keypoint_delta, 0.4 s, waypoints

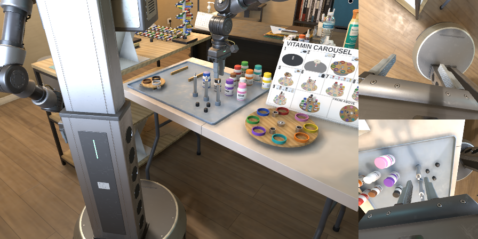R 157 497 1209, 0 100 0, -64 0 -76, 30. L -507 789 1140, 4 100 8, 95 -2 -30, 110. Base. Camera 1373, -2 51 86, 100 3 0

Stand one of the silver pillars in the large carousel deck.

R500580499 L500500500
